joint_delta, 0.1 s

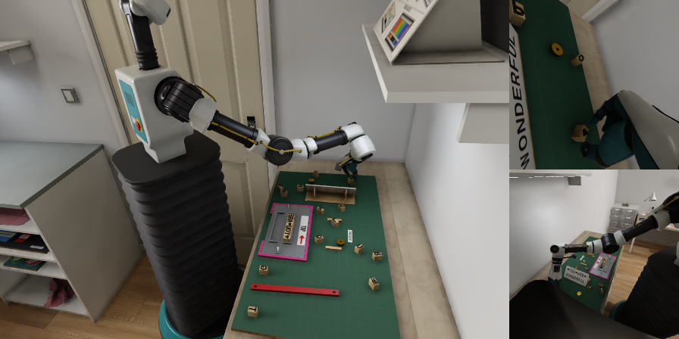R joints 44 25 47 57 -80 -104, 591 -373 54, 34 -7 -94, 20 98 0, 17, tips 15 24 125, 15 69 125, 7 44 74, -10 40 66, -21 39 60. Torso joints 459. Base. Camera -336 -1053 789, 47 71 -52, 80 -59 -9

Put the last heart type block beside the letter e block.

R523493435496523460499t500500500i500500500m500500500r500500500l500500500
